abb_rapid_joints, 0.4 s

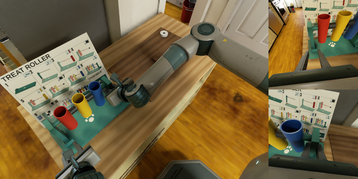R joints 90 12 -101 101 -143 83 98, 736 31 987, 76 -1 -64, -1 -100 0, 20. L joints 28 39 -16 133 -151 97 36, 627 314 988, 74 -1 -67, -1 -100 0, 40. Torso joints 711. Base. Camera 358 244 1623, 37 -40 -84, -73 -68 0
T_ROB_R: MoveAbsJ [89.7,12.2,-100.7,100.9,-143.0,82.8,97.8], vmax, fine, tool0;
T_ROB_R: g_MoveTo 19.6;
T_ROB_L: MoveAbsJ [28.1,39.4,-16.3,133.1,-150.8,97.5,36.3], vmax, fine, tool0;
T_ROB_L: g_MoveTo 39.7;
Set_torso [711.4];
Set_base [0.0,0.0,0.0];

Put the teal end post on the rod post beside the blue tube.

T_ROB_R: MoveAbsJ [89.7,12.2,-100.7,100.8,-142.9,82.8,97.7], vmax, fine, tool0;
T_ROB_R: g_MoveTo 34.6;
